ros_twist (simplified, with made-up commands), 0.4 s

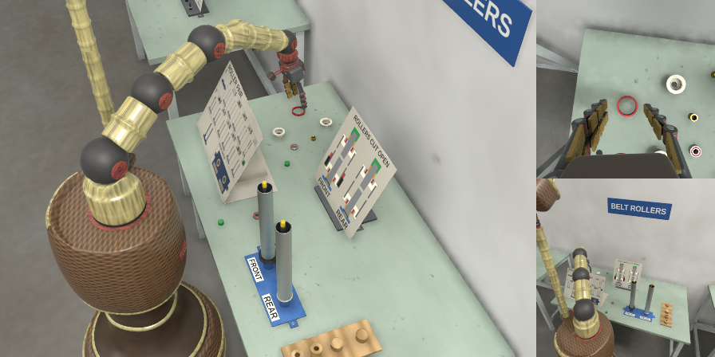R 466 728 65, 15 12 -98, 63 -78 0, 72. Base. Camera 691 -1049 1539, -13 67 -73, 99 16 -3

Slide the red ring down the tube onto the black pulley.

twist: {linear: {x: 0.002, y: -0.006, z: -0.029}, angular: {x: 0.00, y: 0.00, z: 0.00}}
gripper: {position: 0.072}
cmd_vel: {linear: {x: 0.000, y: 0.000}, angular: {z: 0.000}}
